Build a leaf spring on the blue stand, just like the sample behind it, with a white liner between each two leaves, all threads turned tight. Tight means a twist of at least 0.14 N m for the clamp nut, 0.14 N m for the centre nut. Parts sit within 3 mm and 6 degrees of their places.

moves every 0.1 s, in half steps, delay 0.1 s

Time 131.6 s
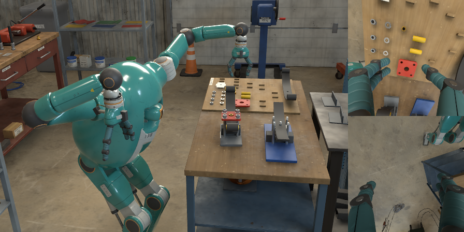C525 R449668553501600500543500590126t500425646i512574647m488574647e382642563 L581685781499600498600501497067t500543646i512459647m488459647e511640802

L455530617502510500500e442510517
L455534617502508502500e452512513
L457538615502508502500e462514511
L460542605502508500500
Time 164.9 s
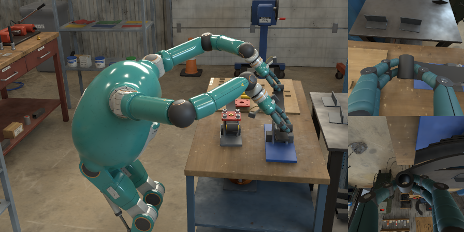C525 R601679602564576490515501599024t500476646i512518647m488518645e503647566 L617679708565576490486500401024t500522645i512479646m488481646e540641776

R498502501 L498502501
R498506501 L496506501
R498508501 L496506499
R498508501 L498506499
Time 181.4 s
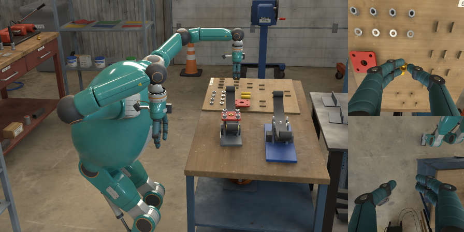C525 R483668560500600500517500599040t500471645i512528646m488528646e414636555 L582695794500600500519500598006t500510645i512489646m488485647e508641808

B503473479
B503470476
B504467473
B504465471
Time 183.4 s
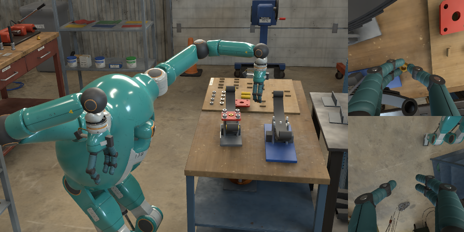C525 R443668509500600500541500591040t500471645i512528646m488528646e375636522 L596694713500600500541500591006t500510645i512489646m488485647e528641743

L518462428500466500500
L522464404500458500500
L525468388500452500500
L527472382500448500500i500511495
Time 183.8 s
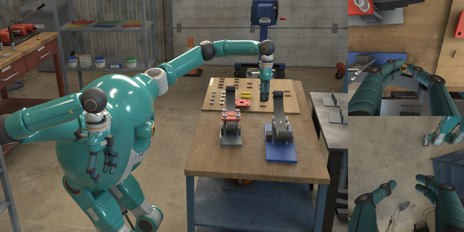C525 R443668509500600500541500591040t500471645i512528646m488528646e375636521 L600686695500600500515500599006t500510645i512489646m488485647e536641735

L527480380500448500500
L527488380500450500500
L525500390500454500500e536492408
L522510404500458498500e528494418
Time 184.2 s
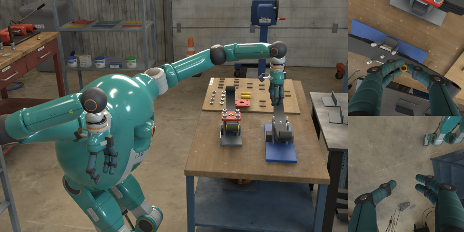C525 R443668509500600500541500591040t500471645i512528646m488528646e375636521 L606682669499600500477500597006t500510645i512489646m488485647e548641716

L516520428500468498500e520510440
L512532450500476500500e514518458
L506532474e506514482
L502524488498496498500
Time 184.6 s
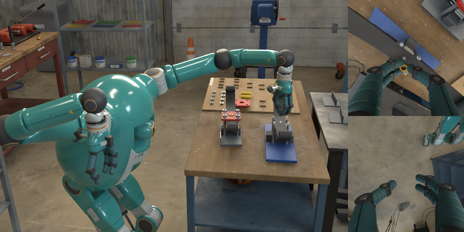C525 R443667509500600500541500591040t500471645i512528646m488528646e375636521 L610687655499600501456499590006t500510645i512489646m488485647e552642701

L500516498
hold
hold
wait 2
L498500502
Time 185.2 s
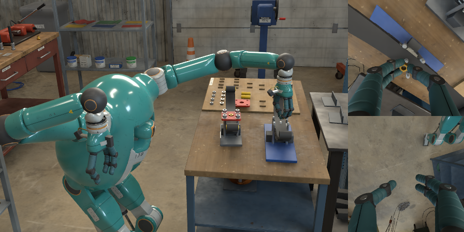C525 R443668509500600500541500591040t500471645i512528646m488528646e375636521 L610690654500600500455500589006t500510645i512489646m488485647e553643701

L496500504
L494500504
L494502504
L494504502
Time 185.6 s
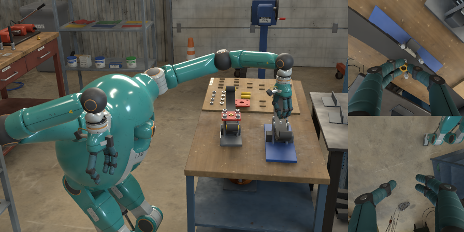C525 R443668509500600500541500591040t500471645i512528646m488528646e375636521 L609690655500600500455500589006t500510645i512489646m488485647e552643702

L498504502
L500506500
L500508500
L500508500
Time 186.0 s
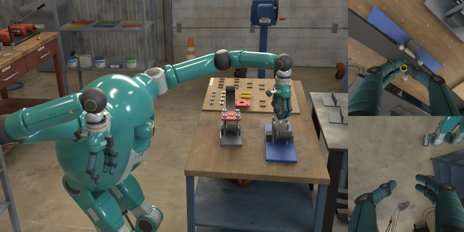C525 R443668509500600500541500591040t500471645i512528646m488528646e375636521 L608691656500600500455500589006t500510645i512489646m488485647e552643703

L500508500
L500508500
L500508500
L500508500
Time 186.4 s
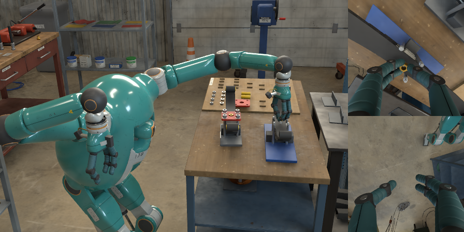C525 R443668509500600500541500591040t500471645i512528646m488528646e375636521 L608693655500600500455500589006t500510645i512489646m488485647e552644704

L500508500
L500508502
L500508502
L500508500
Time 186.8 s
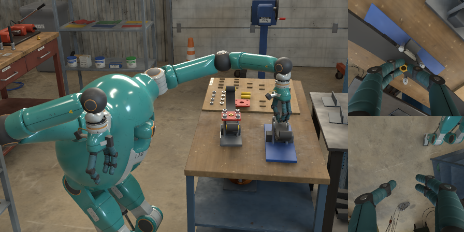C525 R443668509500600500541500591040t500471645i512528646m488528646e375636521 L608694656500600500455500589006t500510645i512489646m488485647e552645704

L500500500
hold
hold
hold
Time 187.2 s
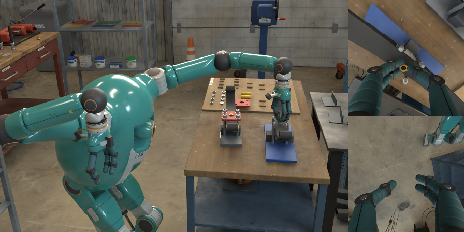C525 R443668509500600500541500591040t500471645i512528646m488528646e375636521 L608694656500600500455500589006t500510645i512489646m488485647e552645704

hold
hold
L504502500500510500500
L506502498500524500500
L506500498500550502500
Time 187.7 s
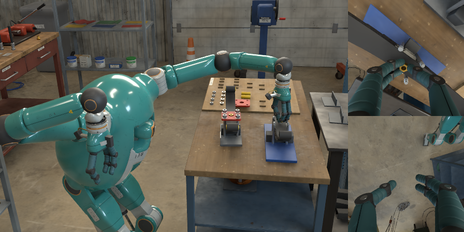C525 R443668509500600500541500591040t500471645i512528646m488528646e375636521 L609695656500600500460500592006t500510645i512489646m488485647e553645704

L504498500500574500500
L504500498500594500500
L504500498500606500500
L502500498500610500500
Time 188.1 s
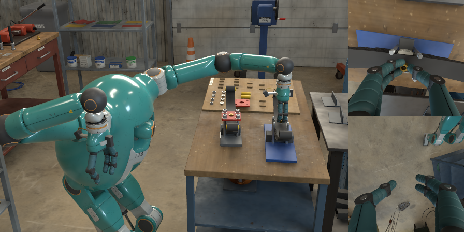C525 R443668509500600500541500591040t500471645i512528646m488528646e375636521 L610695656500600500518500598006t500510645i512490646m488486647e553646703

L502500498500610500500
L500500496500610500500
L500500496500610502500
L500500496500610502500
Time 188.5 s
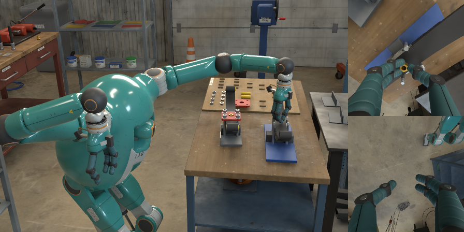C525 R443668509500600500541500591040t500471645i512528646m488528646e375636521 L610695655500600500585500553006t500511645i512490646m488486647e553647702

L498500496500610500500
L498500498500610500500
L496500498500610500500
L496500498500610500500e500498502
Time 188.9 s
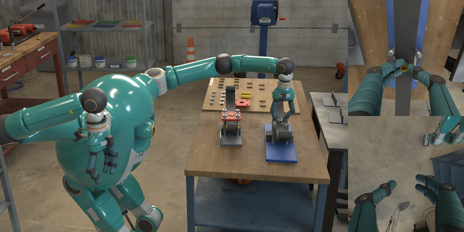C525 R443668509500600500541500591040t500471645i512528646m488528646e375636521 L610695655500600500596500473006t500511645i512490646m488486647e554648702

L496500498502610502500i500509496m500508497
L496500500502610502500
L494498500500610502500
L494498502500610500500
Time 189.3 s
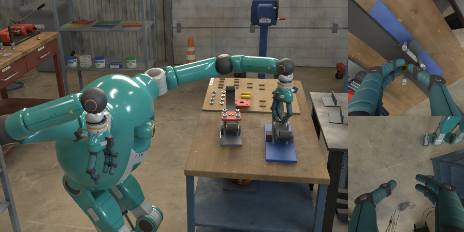C525 R443668509500600500541500591040t500471645i512528646m488528646e375636521 L610695654500600500546500411006t500511645i512490646m488486647e554648701

L494498502500610500500
L496498504500610502500
L496498504500610502500
L496500506500610500500
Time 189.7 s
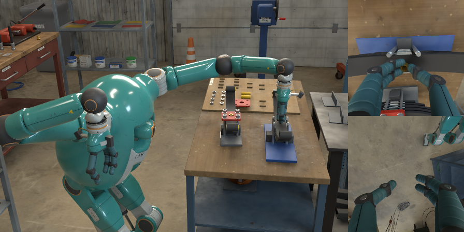C525 R443668509500600500541500591040t500471645i512528646m488528646e375636521 L609695654500600500465500406006t500511645i512490646m488486647e554649702

L498500506500610500500
L498498506500610500500e498496506
L498498506500610500500
L500500506502610500500
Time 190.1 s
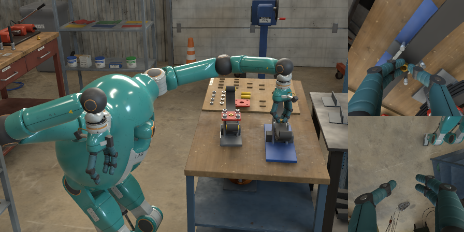C525 R443668509500600500541500591040t500471645i512528646m488528646e375636521 L609695654500600500407500463006t500511645i512490646m488486647e553649702

L502498506502610500500
L502498506500608500500
L502500504500602502500
L502498504500564500500
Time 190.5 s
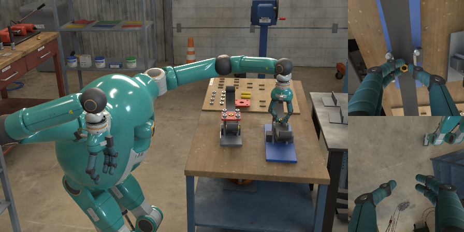C525 R443668509500600500541500591040t500471645i512528646m488528646e375636521 L609695655500600500409500542006t500511645i512490646m488486647e553649703

L502498502500522500500
hold
L502498502500500500500
Lt500486493m500507497
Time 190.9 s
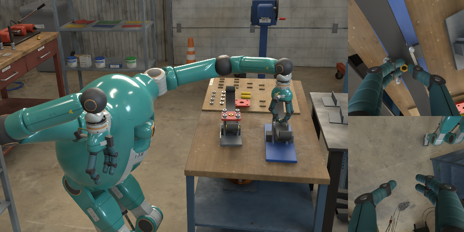C525 R443668509500600500541500591040t500471645i512528646m488528646e375636521 L609695655500600500419500559006t500511645i512490646m488486647e553650703

hold
Lt500489495i500507497m500505498
L502498502500496500500t500497499i500502499m500502500
L502498502500494500500t500501500i500499500m500499500
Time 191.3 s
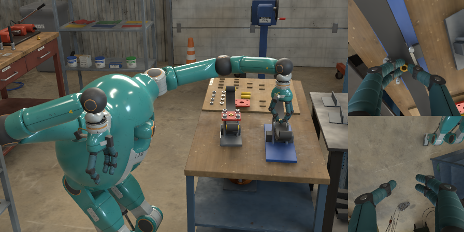C525 R443668509500600500541500591040t500471645i512528646m488528646e375636521 L609695655500600500419500559006t500511645i512490646m488486647e553650703

Lt500502500i500498500m500498500
Lt500503500i500497500m500497500
Lt500504500i500496500m500496500
L502500500500492500500t500507500i500493500m500495500
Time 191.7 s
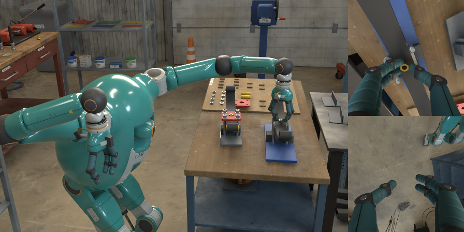C525 R443668509500600500541500591040t500471645i512528646m488528646e375636521 L609695655500600500418500557012t500514646i512487646m488483647e554650703

L500500500500452500500t500505499i500493500m500498499
L498500498500410500500t500503500
L498500498500392498500i500499501m500501500
L500500498500390498500e500492500
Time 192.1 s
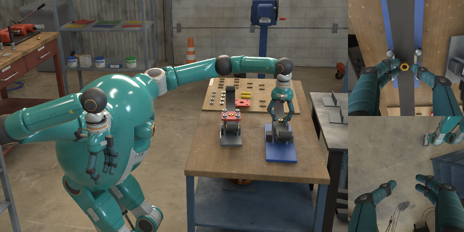C525 R443668509500600500541500591040t500471645i512528646m488528646e375636521 L609695655500600500401500516023t500520645i512480646m488481646e554650703

L502500498500388500500
L502498498500388500500i500501500
L500500498500388500500
L502500498500388498500
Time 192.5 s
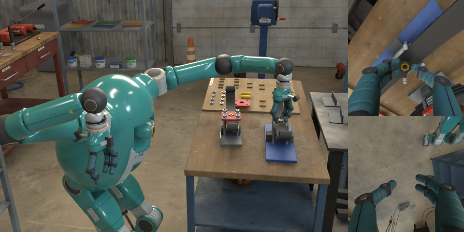C525 R443668509500600500541500591040t500471645i512528646m488528646e375636521 L609695655500600500422500437022t500520646i512481647m488481647e554649702

L502500498500388498500
L502500500500388500500
L502500500500388500500
L502500500500388500500e498492500
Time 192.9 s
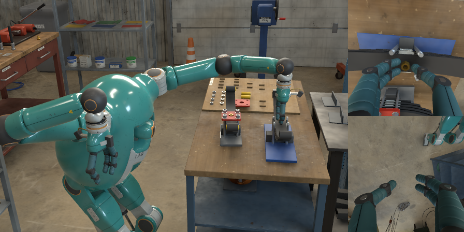C525 R443668509500600500541500591040t500471645i512528646m488528646e375636521 L609695654500600500496500400022t500520646i512481647m488481647e554649702

L502500500500390498500
L502498502500390498500
L502500502500388500500
L502502502500388500500
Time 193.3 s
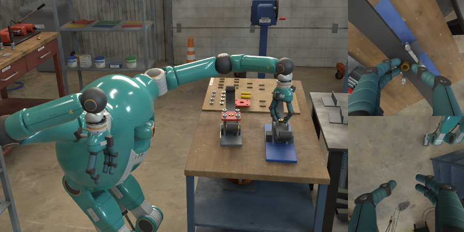C525 R443668509500600500541500591040t500471645i512528646m488528646e375637521 L610695654500600500571500430022t500520646i512481647m488481647e553647702

L500500502500388500500
L500500502500388500500
L500500502500388500500
L500500502500388500500
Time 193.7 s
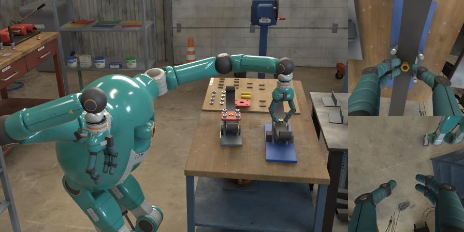C525 R443668509500600500541500591040t500471645i512528646m488528646e375636521 L610695655500600500600500507022t500520646i512481647m488481647e553647702

L500498502500388500500
L498500502500388500500e498488502
L498500502500388500500
L498500500500388498500
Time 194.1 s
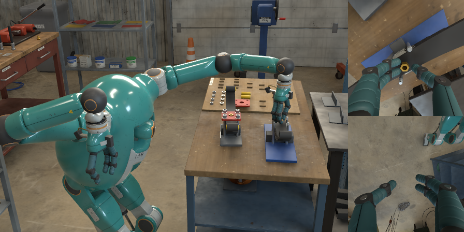C525 R443667509500600500541500591040t500471645i512528646m488528646e375636521 L610695655500600500561500579022t500520646i512481647m488481647e553646702

L498502500502388500500
L498498500500388500500
L498500500500388498500
L498500500500396498500
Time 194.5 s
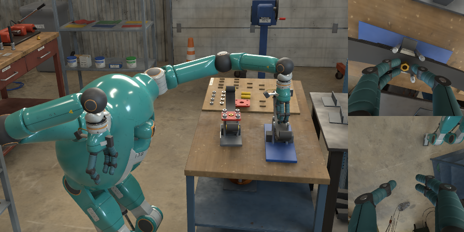C525 R443668509500600500541500591040t500471645i512528646m488528646e375636521 L609695655500600500482500598022t500520646i512481647m488481647e553646703

L498500500500436500500
L500500500500476500500
hold
hold
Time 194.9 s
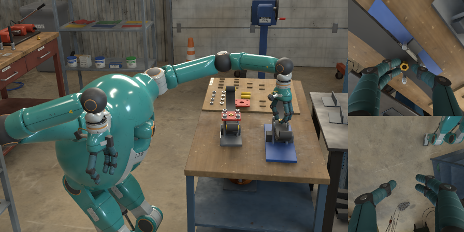C525 R443668509500600500541500591040t500471645i512528646m488528646e375636521 L609695655500600500445500583022t500520646i512481647m488481647e553645703

hold
L500500500500502500500t500494500i500506500m500505500
hold
L500500500500502500500t500494500i500506500m500505500
Lt500494500i500506500m500506500
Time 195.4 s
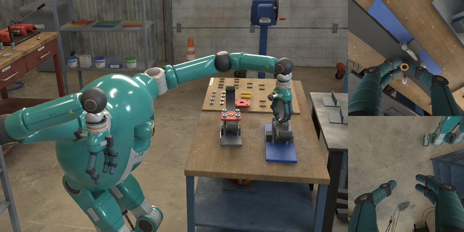C525 R443668509500600500541500591040t500471645i512528646m488528646e375636521 L609695655500600500446500584013t500515646i512485647m488485647e553645703

Lt500499499i500502499m500501499
Lt500494497i500506497m500505498
Lt500488494i500510495m500509496
L500500500500508500500t500484493i500512495m500512495
L500498500500544502500
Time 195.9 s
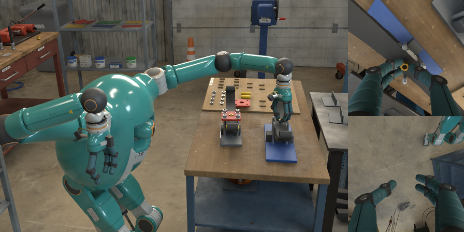C525 R443668509500600500541500591040t500471645i512528646m488528646e375636521 L609695655500600500447500585009t500513645i512487646m488487646e553645703

L500498500500582502500
L502498500500600500500t500486494
L502498500500604500500
L500498500500604502500
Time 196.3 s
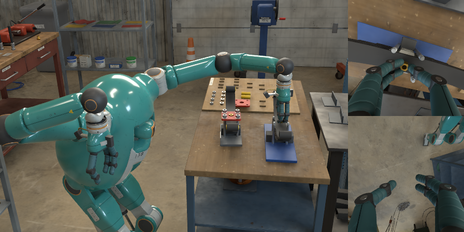C525 R443668509500600500541500591040t500471645i512528646m488528646e375636521 L610695655500600500504500600007t500512645i512488646m488487646e553646703

L500498498500604502500
L500498498500604500500
L498498498500604500500
L498498500500606502500
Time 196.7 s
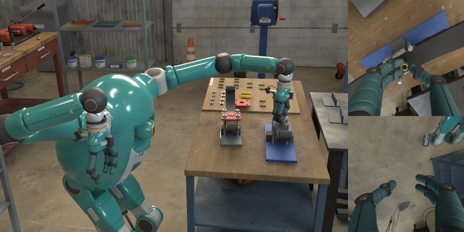C525 R444668509500600500541500591040t500471645i512528646m488528646e375636521 L610695655500600500574500568007t500512645i512488646m488488646e553647702

L498500500500606502500
L498500500500604500500
L498498500500604500500e500496500
L498498500500604502500
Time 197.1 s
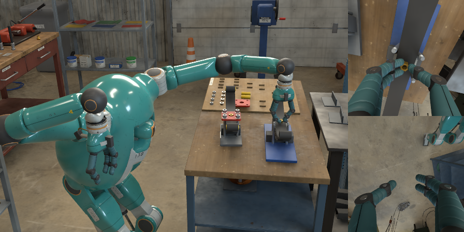C525 R443668509500600500541500591040t500471645i512528646m488528646e375636521 L610695654500600500600500496007t500512645i512488646m488488646e553648702

L498498500502604502500
L496500502500604500500
L496500502500604500500
L498498502500604500500
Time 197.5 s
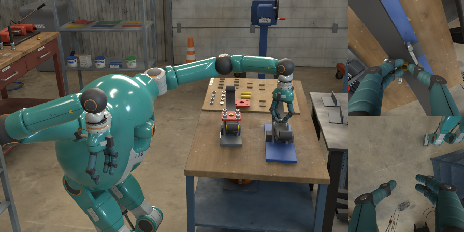C525 R443668509500600500541500591040t500471645i512528646m488528646e375636521 L610695654500600500568500426007t500512645i512488646m488488646e554648701

L498498502500606500500
L498500502500606500500
L498500504502604500500
L498498504502604500500
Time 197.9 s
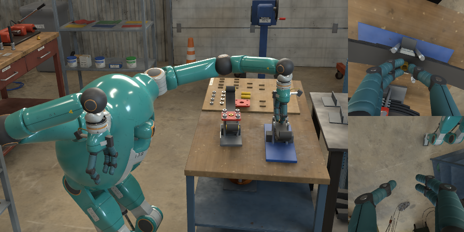C525 R443668509500600500541500591040t500471645i512528646m488528646e375636521 L609695654500600500495500400007t500512645i512488646m488488646e554649702

L498498504500604502500
L500500504500604502500
L500500504500604500500
L500498504500604500500m500508497e500494502
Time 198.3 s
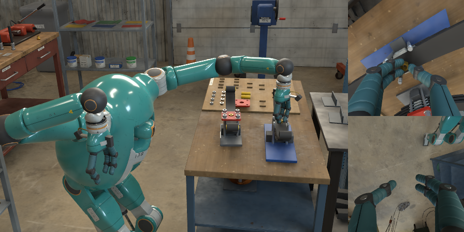C525 R443668509500600500541500591040t500471645i512528646m488528646e375636521 L609695654500600500426500433007t500512645i512488646m488489646e554649702

L500500504500604500500
L500500502500606500500
L502498502500606502500
L502500502500604502500
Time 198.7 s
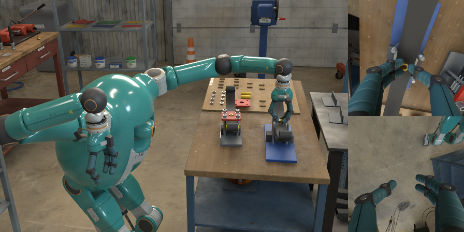C525 R443668509500600500541500591040t500471645i512528646m488528646e375636521 L609695655500600500400500505007t500512645i512488646m488489646e553649703

L502500502500596500500
L500498500500562500500
L500498500
hold
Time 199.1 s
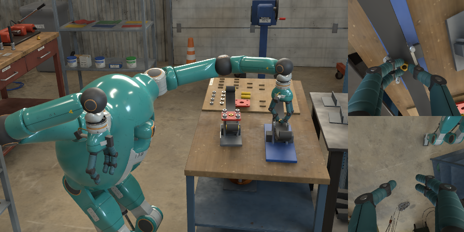C525 R443668509500600500541500591040t500471645i512528646m488528646e375636521 L609695655500600500418500558007t500512645i512488646m488489646e553650703

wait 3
L500498498
hold
hold
Lt500493497i500506498m500504499
L500498498500498500500t500499500i500501500m500501500
Lt500502500i500498500m500499500
L500498498500498500500t500502500i500497500m500497500
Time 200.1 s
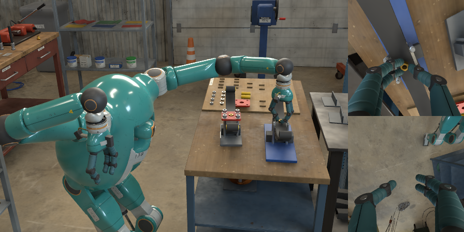C525 R443668509500600500541500591040t500471645i512528646m488528646e375636521 L609695655500600500418500557008t500513645i512488647m488488646e554650703

Lt500503499i500496499m500496499
L498500500500492500500t500505500i500495500m500495500
L498502500500452500500m500495500
L500502500500410500500
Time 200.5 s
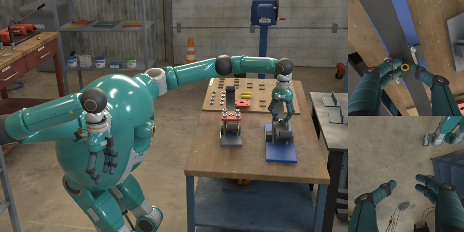C525 R443668509500600500541500591040t500471645i512528646m488528646e375636521 L609695655500600500416500555016t500517645i512484646m488484646e554649703

L500500498500390498500m500499500
L500500498500386498500
L500500498500386500500e496492502
L500500498500386500500
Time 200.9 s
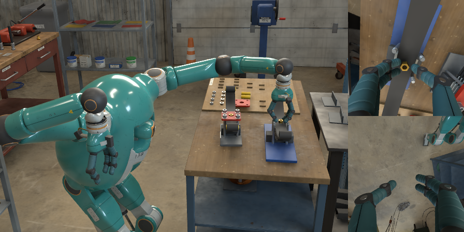C525 R443668509500600500541500591040t500471645i512528646m488528646e375636521 L609695654500600500402500482022t500520646i512481647m488481646e554650703

L502498500500386498500
L502500500500386498500
L502500500500386500500
L502500498500386500500
